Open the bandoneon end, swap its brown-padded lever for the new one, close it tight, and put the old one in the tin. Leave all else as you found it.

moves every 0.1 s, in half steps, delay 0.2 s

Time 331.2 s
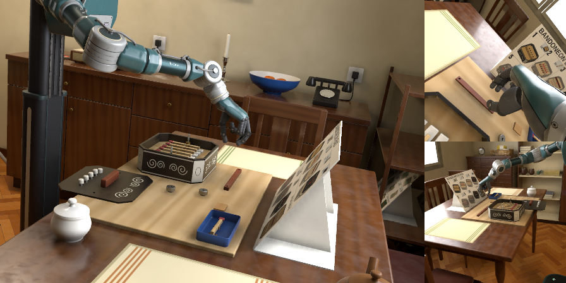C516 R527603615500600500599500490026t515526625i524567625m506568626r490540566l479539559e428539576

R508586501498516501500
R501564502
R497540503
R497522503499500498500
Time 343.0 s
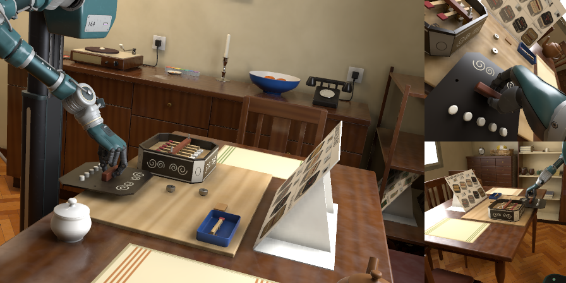C516 R440624577500600500597500476014t515532625i524561626m506561625r490541557l479541552e357526552

R500470503
R500482503
R498488501
hold
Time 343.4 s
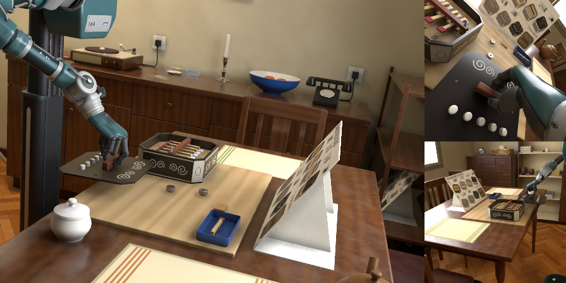C516 R440616577500600500597500476014t515532625i524561626m506561625r490543556l478542551e354521552

hold
hold
R501476504
R502452506
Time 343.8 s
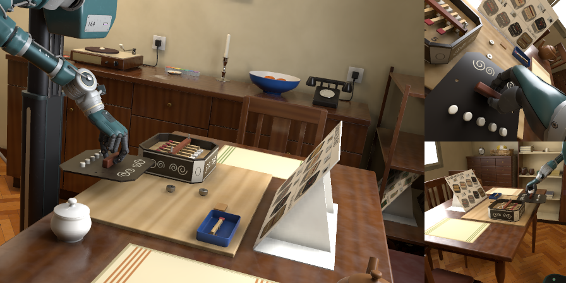C516 R440615577500600500597500476014t515532625i524561626m506561625r490543556l478542551e353521552

R509434511
R515430518500502500500
R526436528
R537446534
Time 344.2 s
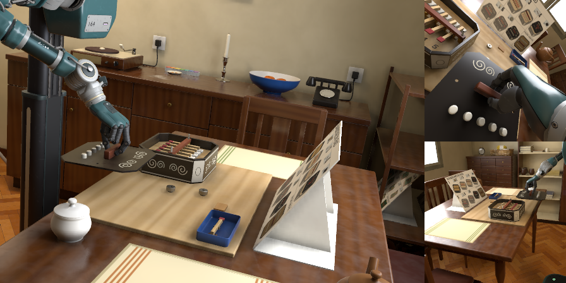C516 R441607578500600500597500476014t515532625i524561625m506561625r490543556l478542551e351517552

R547462544501502502500
R553476550e564528493
R554488554
R555494553
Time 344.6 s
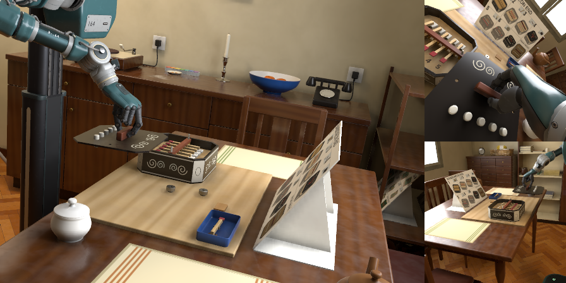C516 R448595585500600500597500475014t515532625i524561625m506561625r490543556l478542551e356519551

R554500554500502500500
R556498554
R556498554500502500500
R555498553
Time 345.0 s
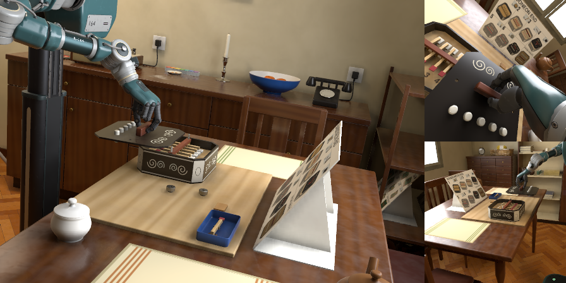C516 R460594596499600501597501474014t515532625i524561625m506561625r490543556l478542551e373527551

R555498553500502500500e578526521
R555498553e577522524
R555502553501502502500e576522528
R552508553e568524531
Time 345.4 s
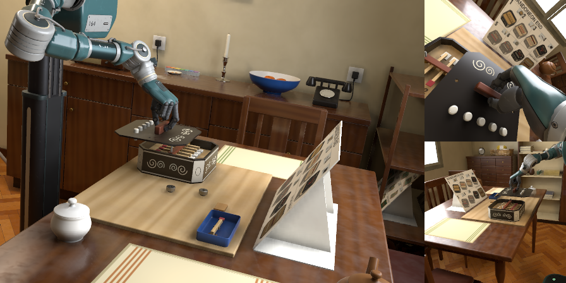C516 R472594607499600501596501473014t514532625i524561625m506561625r490543556l478542551e390535554

R551514551e564524535
R547520547e555524534
R531524531e536520527
R514524517500502500500e516514516
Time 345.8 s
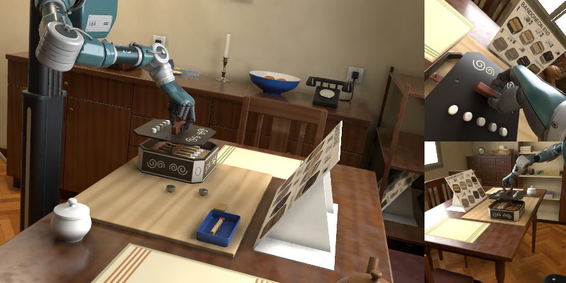C516 R484596618498600501596503472014t514532625i524561625m506561625r490543556l478542551e406540561

R504518507
R500510506
R500504503
hold
